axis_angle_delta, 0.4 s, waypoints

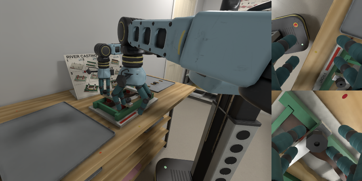R 579 -33 97, 0 0 -100, 28 -96 0, 45, tips 19 -22 131, 19 38 132, -19 22 131, -19 -39 132. L 394 239 171, 0 0 -100, 98 -22 0, 56, tips 19 36 131, 19 -36 131, -19 -36 131, -19 36 131. Base. Camera 351 587 376, 8 -92 -39, -99 -10 4

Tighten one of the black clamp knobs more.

right position: 0.0 0.0 0.0; rotation: -0.08 0.11 -0.99 0.4; gripper: 2.9; thumb: 0.0 0.0 0.0; index: 0.0 -1.5 -0.1; middle: 0.0 0.0 0.0; ring: 0.0 1.6 -0.1
left position: 0.0 0.0 0.0; rotation: 0.77 0.63 -0.05 0.1; gripper: 5.6; index: 0.0 0.0 0.0; middle: 0.0 0.0 0.0; ring: 0.0 0.0 0.0
base: 0.0 0.0 0.0
